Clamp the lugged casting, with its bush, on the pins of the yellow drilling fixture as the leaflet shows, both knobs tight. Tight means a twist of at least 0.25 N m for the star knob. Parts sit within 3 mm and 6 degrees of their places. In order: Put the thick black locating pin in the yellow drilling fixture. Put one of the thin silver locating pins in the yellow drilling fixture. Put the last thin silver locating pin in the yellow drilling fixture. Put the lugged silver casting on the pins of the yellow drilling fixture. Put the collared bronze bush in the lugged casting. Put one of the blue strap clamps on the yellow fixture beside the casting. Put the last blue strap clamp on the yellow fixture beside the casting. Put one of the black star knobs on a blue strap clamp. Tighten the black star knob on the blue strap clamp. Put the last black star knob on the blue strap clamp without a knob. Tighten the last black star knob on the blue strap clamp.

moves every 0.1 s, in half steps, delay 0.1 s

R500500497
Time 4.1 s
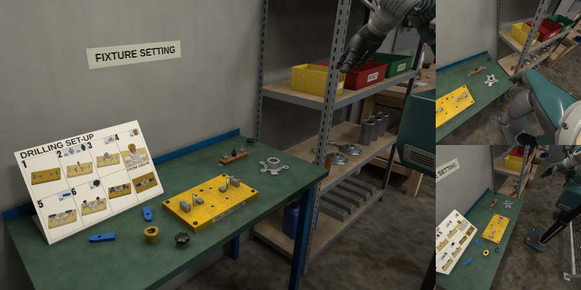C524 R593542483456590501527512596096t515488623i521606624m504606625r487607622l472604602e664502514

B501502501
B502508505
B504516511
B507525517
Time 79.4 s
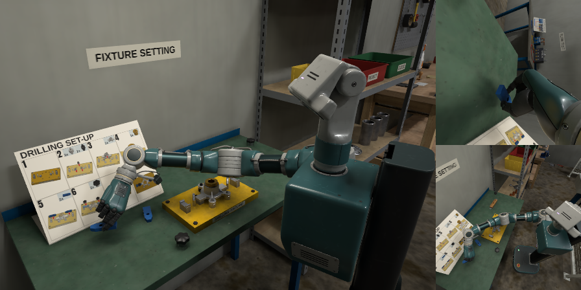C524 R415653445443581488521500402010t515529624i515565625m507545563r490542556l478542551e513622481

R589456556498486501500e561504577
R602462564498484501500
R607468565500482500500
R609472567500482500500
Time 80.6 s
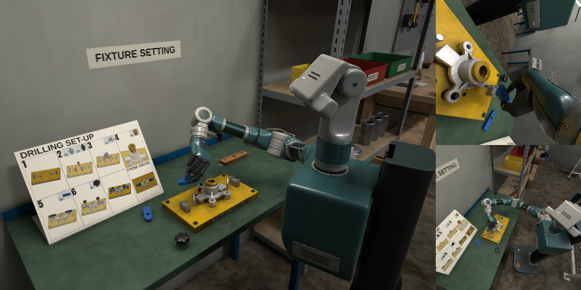C524 R480637485449580469552500415010t515529624i515565625m507545563r490542556l478542551e561622518

R610494568500482500500e586488516
R607500568500482500500e583488511
R601508562499484498500e576490506
R582520551499486498500e561492502
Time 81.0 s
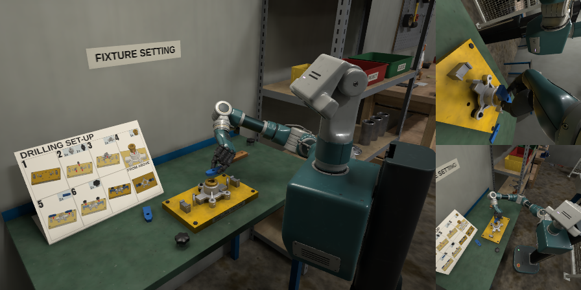C524 R503636499453580463562500422010t515529624i515565625m507545563r490542556l478542551e580620521

R563530538500490500500
R534530519500494500500
R515524507
R503514500
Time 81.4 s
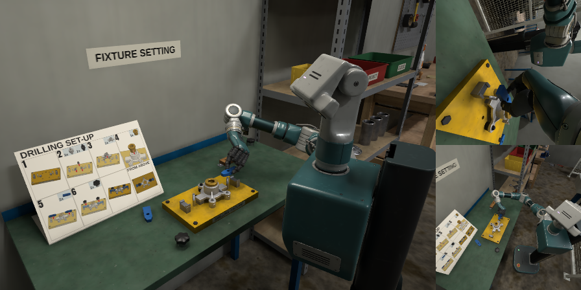C524 R514642506455580459567500426010t515529624i515565625m507545563r490542556l478542551e590619521

Rt500517495r499501499
hold
hold
R499502498502500499500
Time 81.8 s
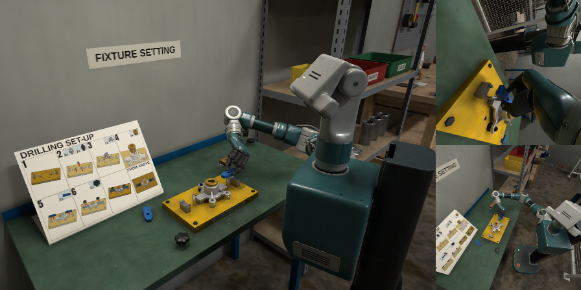C524 R514643506456580459567499426010t515529624i515565625m507545563r490543556l478542551e591620521

R497508500
R497512500502500499500
R499514498502500499500
R499516498
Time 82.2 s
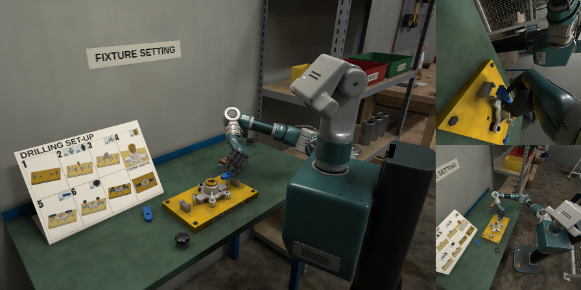C524 R514645507457581460567499426010t515529624i515565625m507545563r489543556l478542551e590620521

R500516497
R500518497
R500520497
R500520497
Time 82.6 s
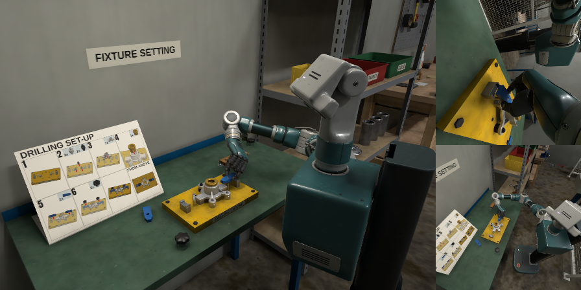C524 R514650507457581460567499426010t515529624i515565625m507545563r489543556l478542551e590621521

R500516497
hold
hold
hold
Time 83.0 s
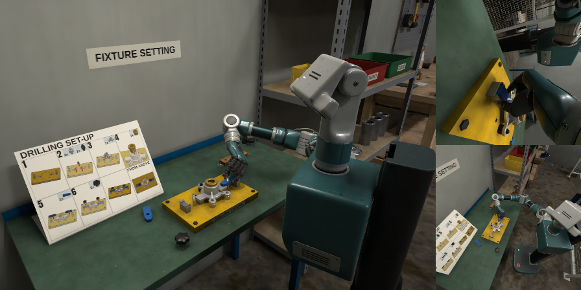C524 R514652507457581460567499426010t514529624i515565625m507545563r489543556l478542551e590623521

R500500497t501512496i502488496
Rt500504499i501496499
Rt500499500i500501500
Rt500499500i500501500
Rt500498500i500502500
Rt500498500i500502500
Rt500494500i500505500m500500502r500499501l500499501
Rt500492500i500507500m500499506r500499502
Rt501493500m500498507r500498506l501498505
